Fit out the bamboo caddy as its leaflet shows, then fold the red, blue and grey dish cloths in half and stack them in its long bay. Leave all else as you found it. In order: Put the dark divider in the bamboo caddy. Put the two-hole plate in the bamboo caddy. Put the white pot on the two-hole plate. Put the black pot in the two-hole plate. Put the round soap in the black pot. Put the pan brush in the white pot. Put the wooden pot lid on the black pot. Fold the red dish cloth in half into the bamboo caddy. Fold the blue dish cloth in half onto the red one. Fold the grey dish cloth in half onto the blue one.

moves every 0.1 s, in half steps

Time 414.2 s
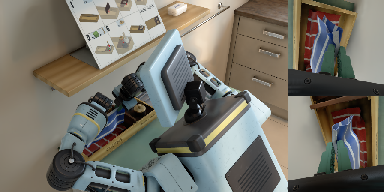C538 R460722512462586535562551441008e539682543 L432721483462586535438448559008e435674388

R471510525 L471510525
R472514527 L471514525e490514518
R472516527 L473516524
R471518525 L473518524
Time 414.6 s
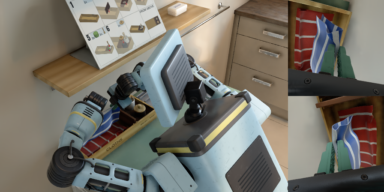C538 R454724518462585535562552441008e537685543 L426723489462586535438448559008e433676393

R473518524 L473516524
R474516523500500500500 L473516524
R474516526 L473516524
R472514527499500498500 L470516524499500498500
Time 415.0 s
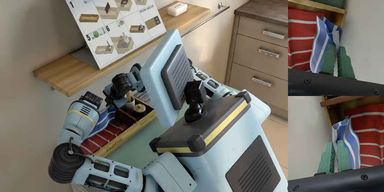C538 R448728523462586535562552441008e535688542 L420727494462586535438448559008e432677398

R472512527 L471512525
R473510524499500498500 L473510524499500498500
R474510523 L474508523
R481506519 L480506517
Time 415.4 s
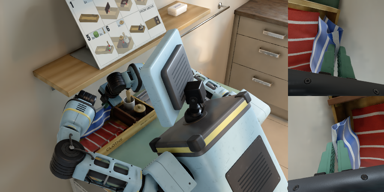C538 R442731529463587534563550441008e533691540 L415729500463586535437450559008e432678403

R489504512500500500500 L488504510500500500500
L495502503
R498500501 L498500501
L500500500
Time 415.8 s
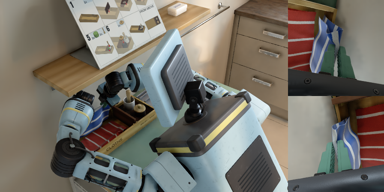C538 R440731530463587534563550441008e532692540 L413730501463586535437450559008e432679405

hold
hold
hold
hold
